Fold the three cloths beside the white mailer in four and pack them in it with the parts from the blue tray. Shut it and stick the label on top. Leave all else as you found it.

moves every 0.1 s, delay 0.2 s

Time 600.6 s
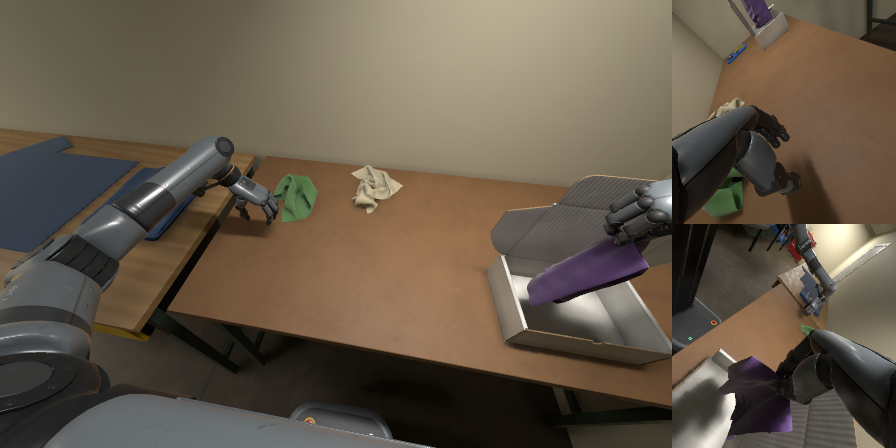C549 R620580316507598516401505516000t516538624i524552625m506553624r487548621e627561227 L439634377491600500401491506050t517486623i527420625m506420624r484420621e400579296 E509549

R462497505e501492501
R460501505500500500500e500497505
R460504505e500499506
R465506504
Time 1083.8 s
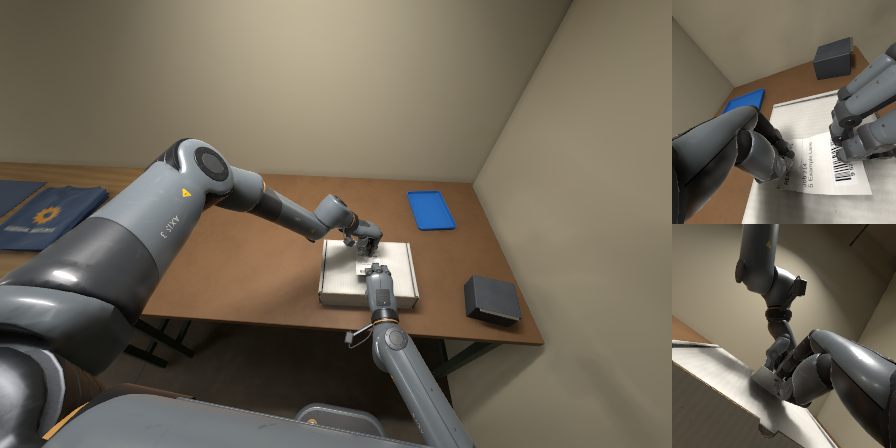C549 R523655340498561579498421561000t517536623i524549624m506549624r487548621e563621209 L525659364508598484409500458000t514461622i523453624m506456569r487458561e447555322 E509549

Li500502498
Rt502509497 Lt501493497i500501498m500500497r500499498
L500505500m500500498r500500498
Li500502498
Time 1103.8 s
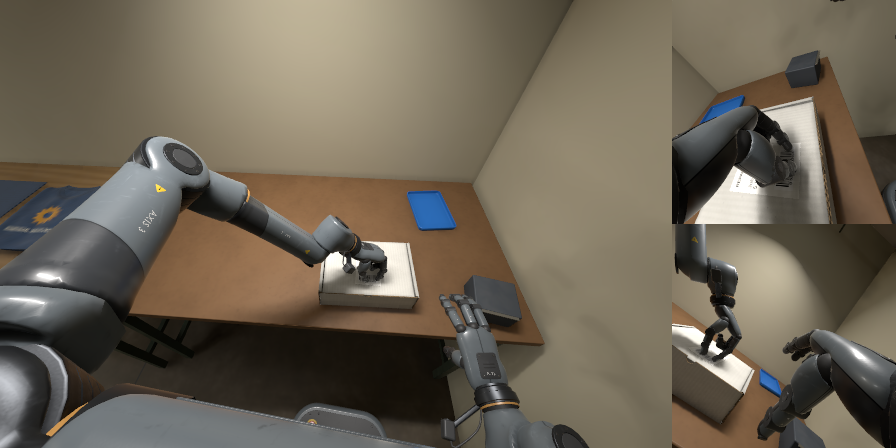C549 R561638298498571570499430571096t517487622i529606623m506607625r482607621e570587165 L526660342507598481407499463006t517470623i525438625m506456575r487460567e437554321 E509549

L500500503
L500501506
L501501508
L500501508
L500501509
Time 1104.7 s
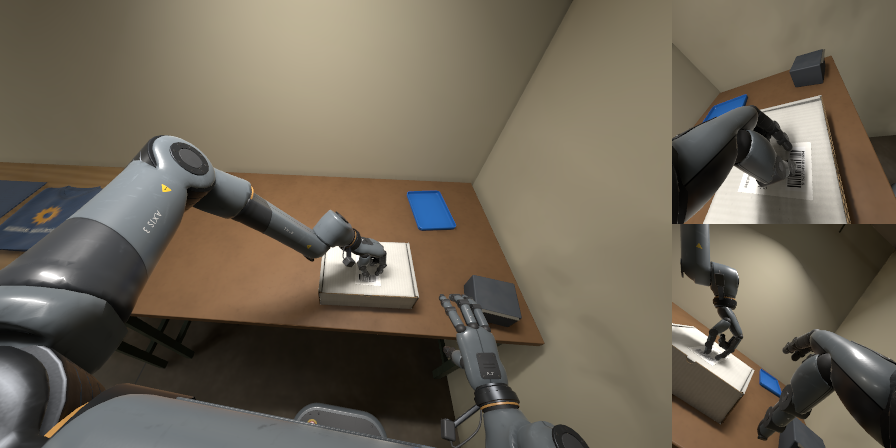C549 R561637298498571570499430571096t517487622i529606623m506607625r482607621e570587165 L526660347507598481407499463005t518469623i525438625m506456575r487460567e441554322 E509549

L500501509t498500501
L500501510
L500501507
L500502504
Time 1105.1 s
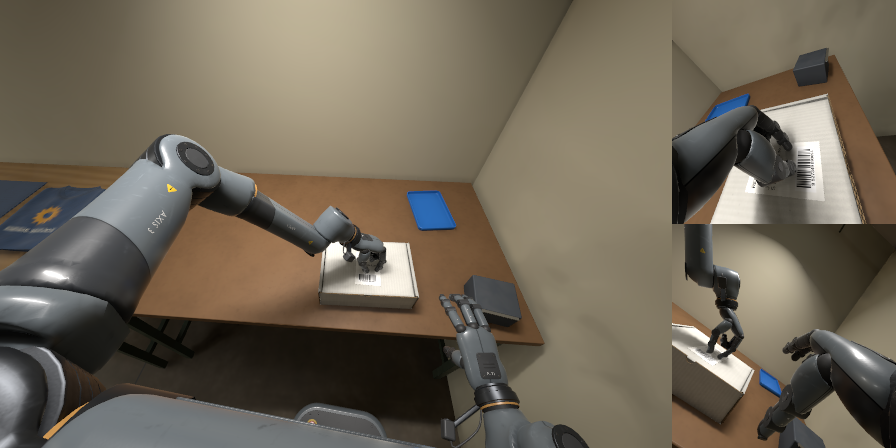C549 R561637298498571570499430571096t517487622i529606623m506607625r482607621e570587165 L526659351507598481407499463005t517469624i525438625m506456575r487460567e443554322 E509549

hold
Lt498500499
hold
L499502503
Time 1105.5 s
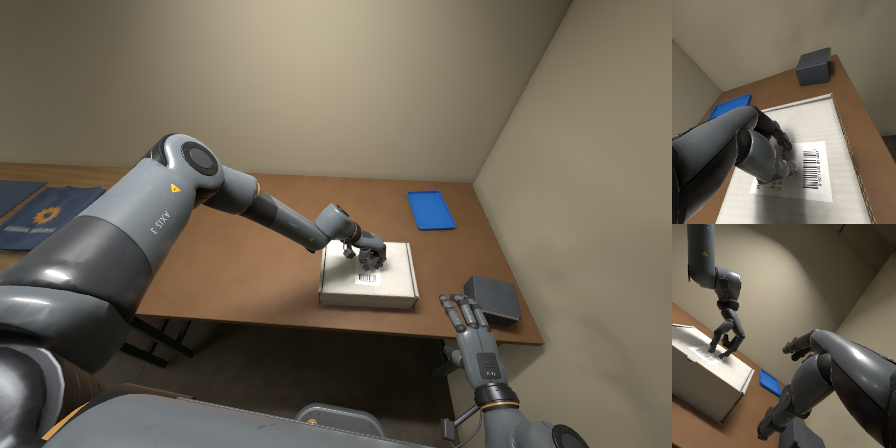C549 R561637298498571570499430571096t517487622i529606623m506607625r482607621e570587165 L526659352507598481407499463005t517469624i525438625m506456575r487460567e443554322 E509549

L500502506
L500501508
L500501509
L500502509
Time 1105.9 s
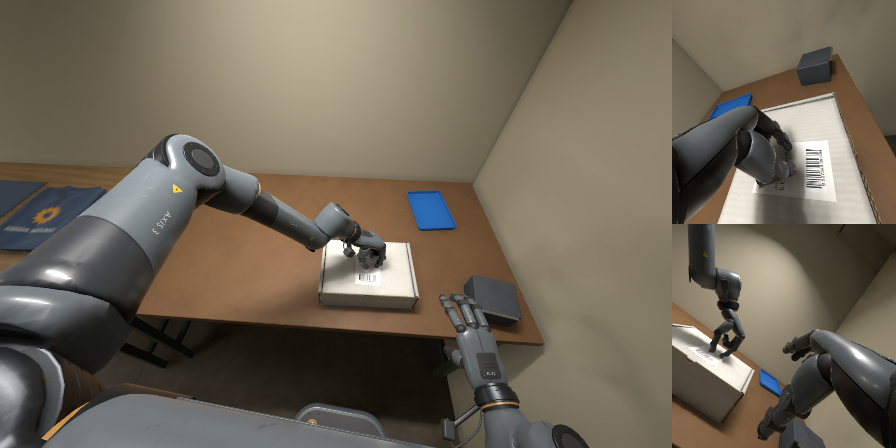C549 R561637298498571570499430571096t517487622i529606623m506607625r482607621e570587165 L526659354507598481407499463005t516469623i525438625m506456575r487460567e444554322 E509549

L500502509t499500500
L500502508
L500501509t499500500
L500501509
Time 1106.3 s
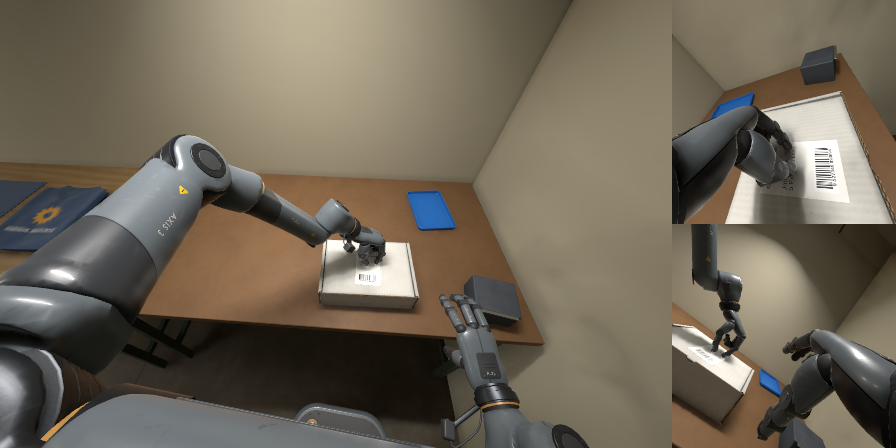C549 R561637298498571570499430571096t517487622i529606623m506607625r482607621e570588165 L527659357507598481407499463005t517469623i525438625m506456575r487460567e446554322 E509549

L501501509
L500502509
L500502509
L500501508
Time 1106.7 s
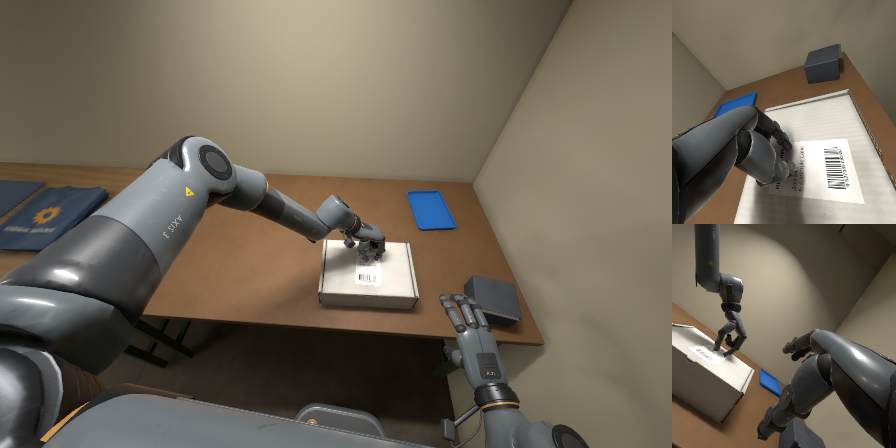C549 R561637298498571570499430571096t517487622i529606623m506607625r482607621e570587165 L527659361507598481407499463005t517469624i525438625m506456575r487460567e448554322 E509549

L500501508
L500502509
L500502509
L500502507
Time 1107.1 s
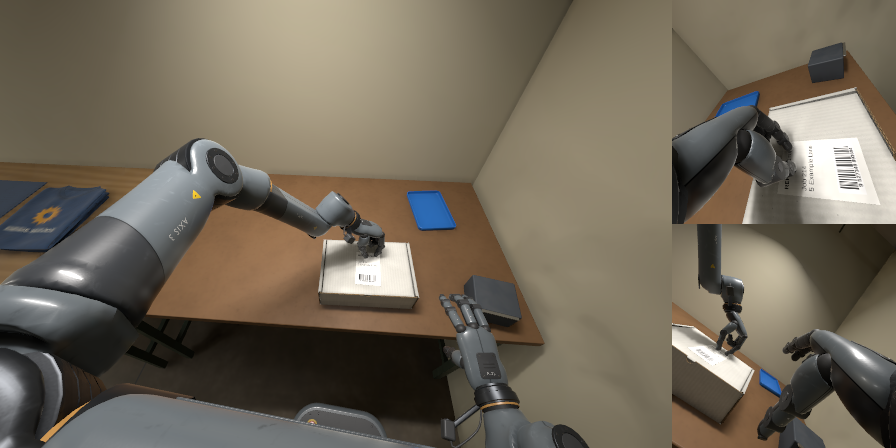C549 R561637298498571570499430571096t517487622i529606623m506607625r482607621e570587165 L527659364507598481407499463005t517469624i525438625m506456575r487460567e450555322 E509549

hold
hold
hold
L500492501t499506500i501494500
L499481501t498513500i501488500
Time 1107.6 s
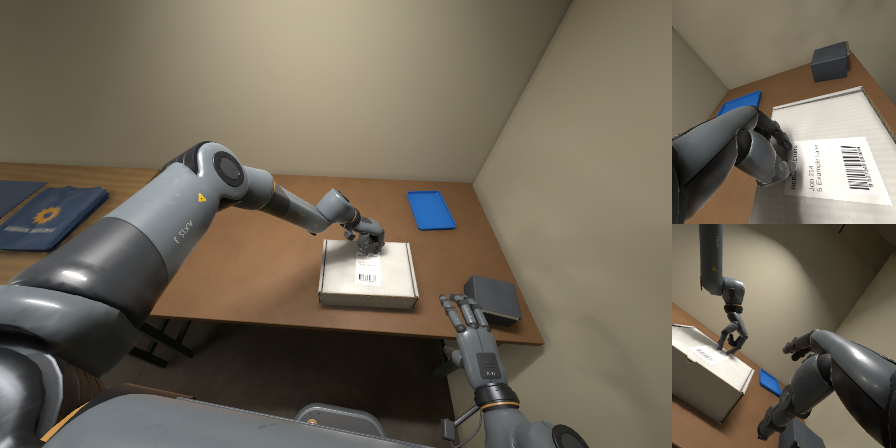C549 R561637298498571570499430571096t517487622i529606623m506607625r482607621e570588165 L527659366507598481407499463005t517469624i525438625m506456575r487460567e452556322 E509549

L495471499502497499500t500517500i501484500
L488468495503493498500t501517500i502483500
L475468491504491498500t501517500i501483500
L464471487504490498500t501517500i502483500
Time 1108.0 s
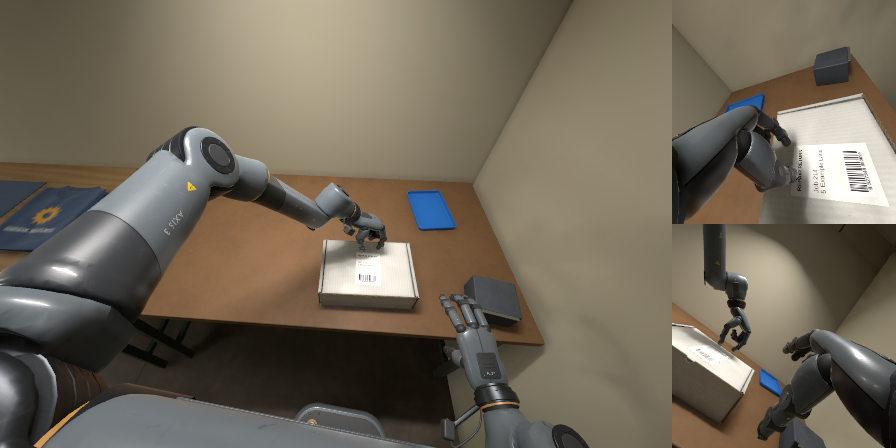C549 R561638298498571570499430571096t517487622i529606623m506607625r482607621e569587164 L525650365508598483408501460026t516483624i526424625m506456575r487460567e443546322 E509549

L459475484505490497500t501515500i502483500
L457480483505489497500t500515499i501485499
L459484483504490498500t500511498i501491498
L462486483504491499500
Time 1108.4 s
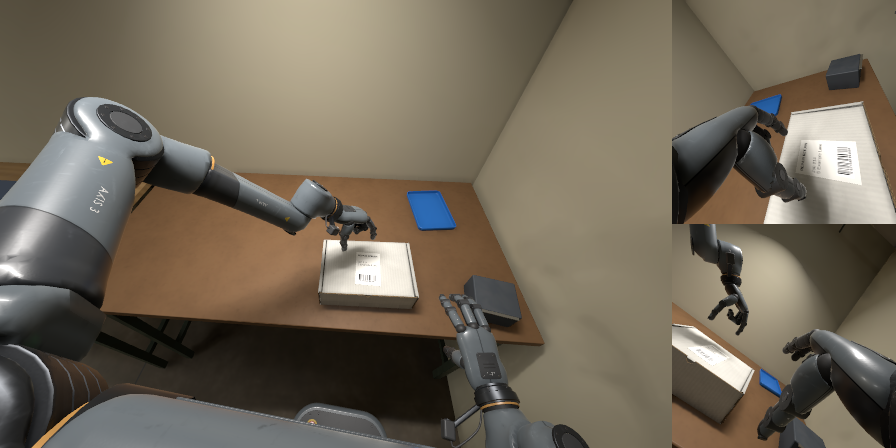C549 R561638298498571570499430571096t517487622i529606623m506607625r482607621e570587165 L510638360514599492416508446059t517504624i528401625m506456575r487460567e417541315 E509549

L464488482504491500500
L463490481504491500500i500499500
L463490481504492500500
L462491480503492499500
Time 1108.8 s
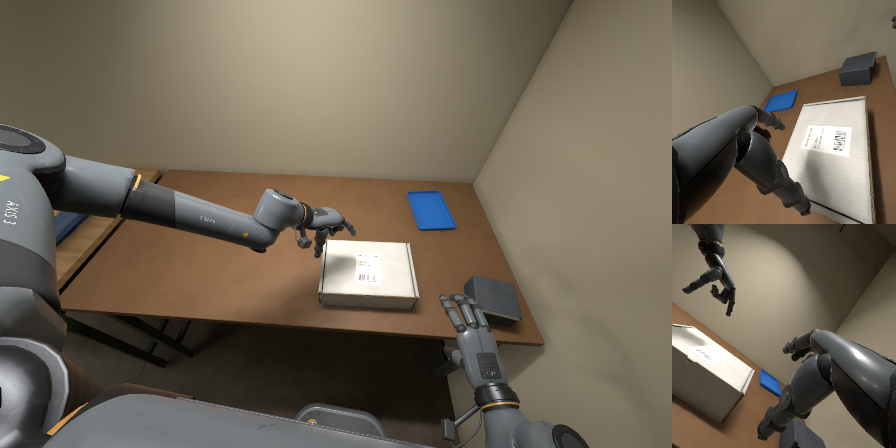C549 R561638298498571570499430571096t517487622i529606623m506607625r482607621e570587165 L494632353516599502425513435070t517513622i529395623m506456575r487460567e397542302 E509549

L461491479504491499500
L461492478504491500500
L461494477504491500500
L461495476504491499500
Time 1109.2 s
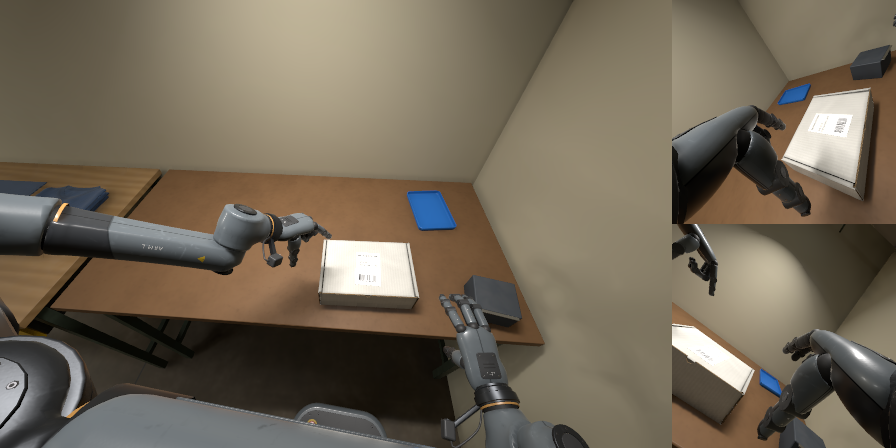C549 R561638298498571570499430571096t517487622i529606623m506607625r482607621e570587165 L477628344516598510434518427071t517513622i529395624m506456575r487460567e383541283 E509549

L461496475504491499500
L461498475504491499500
L468500479503493500500
L476501485501495500500
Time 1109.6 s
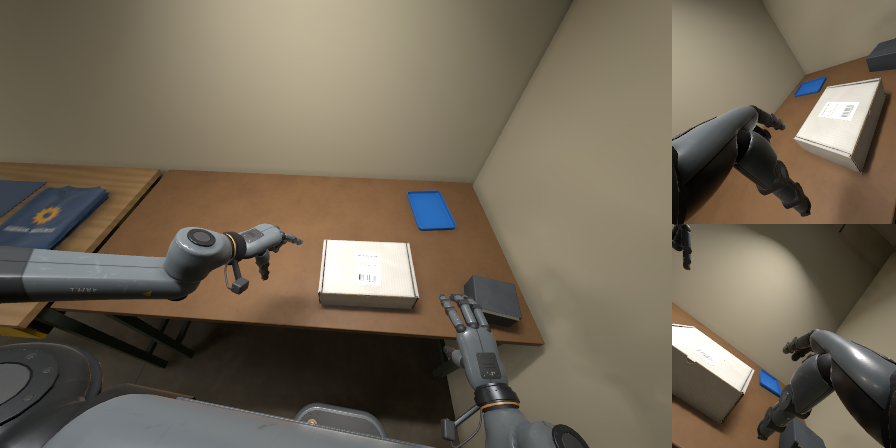C549 R561638298498571570499430571096t517487622i529606623m506607625r482607621e570588165 L458625333515597521446525420071t517513622i529395624m506456575r487460567e377534264 E509549

L488501493
hold
hold
L500500500500500500500
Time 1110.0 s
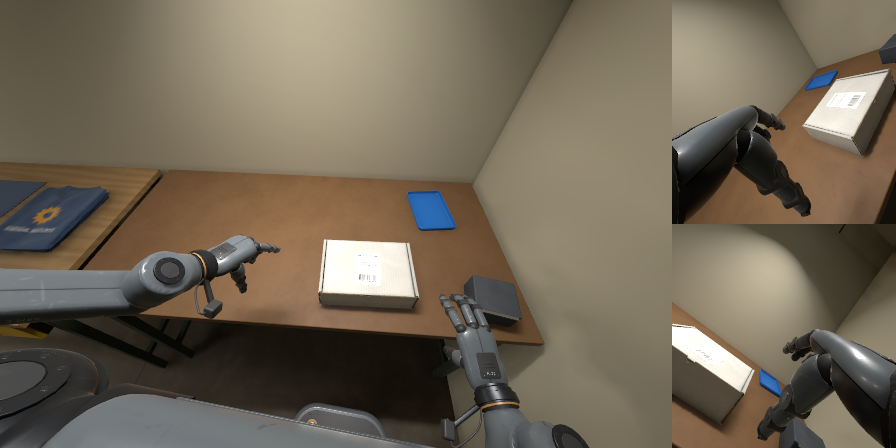C549 R561637298498571570499430571096t517487622i529606623m506607625r482607621e570588165 L452625329514596523450526418071t517513622i529395624m506456575r487460567e377530259 E509549

hold
hold
hold
hold
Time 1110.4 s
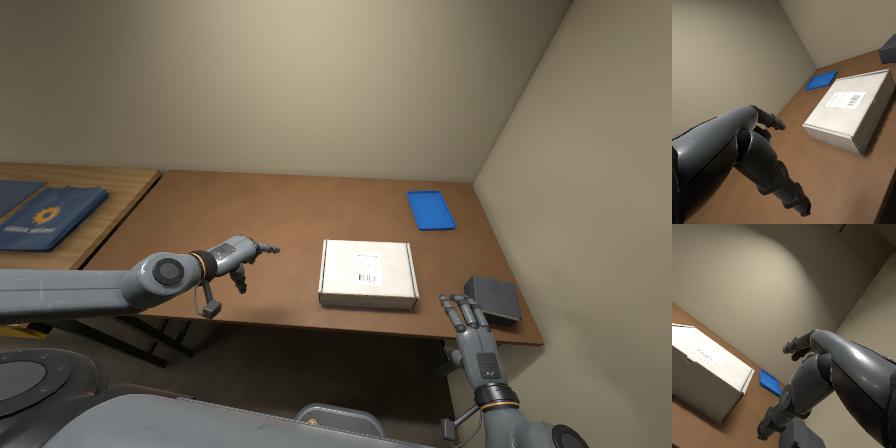C549 R561638298498571570499430571096t517487622i529606623m506607625r482607621e570587165 L452625328514596522450526418071t517513622i529395624m506456575r487460567e377530259 E509549

hold
hold
hold
L500500500
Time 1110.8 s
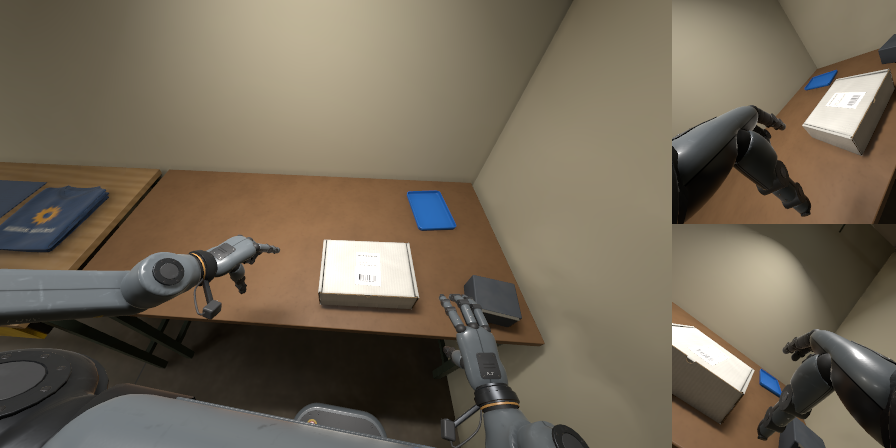C549 R561638298498571570499430571096t517487622i529606623m506607625r482607621e570587165 L452625328514597522450526418071t517513622i529395624m506456575r487460567e377530258 E509549

hold
hold
hold
hold
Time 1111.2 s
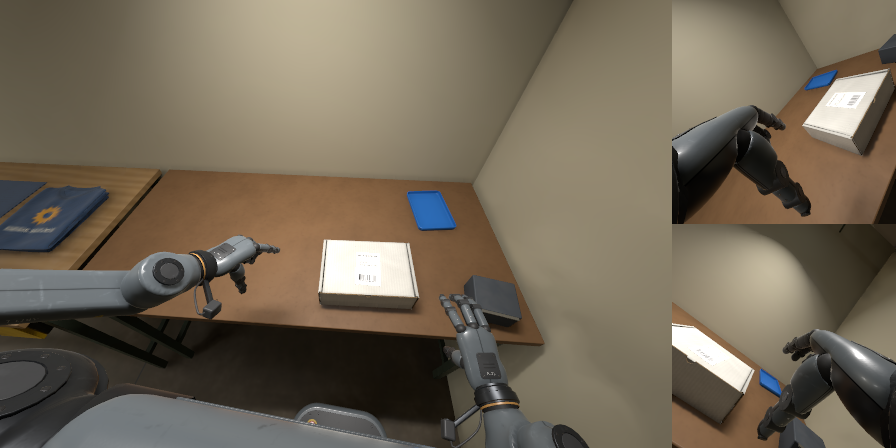C549 R561638298498571570499430571096t517487622i529606623m506607625r482607621e570587165 L452625328514597522450526418071t517513622i529395624m506456575r487460567e377530259 E509549

done
